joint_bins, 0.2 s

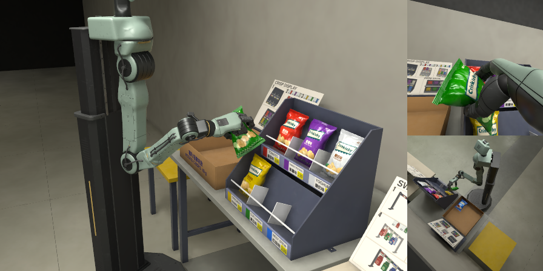R joints -3 -11 142 64 -74 -11, 400 253 1064, 3 79 -61, 69 43 58, 72, tips 19 12 149, 31 102 150, 8 103 150, -13 49 78. Torso joints 620. Base. Camera 1146 -1014 1562, -56 76 -33, 81 59 -1

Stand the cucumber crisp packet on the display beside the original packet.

136 128 127 96 138 174 154 128 128 128 128 128 128 128 128 128 128 128 128 128 128 128 128
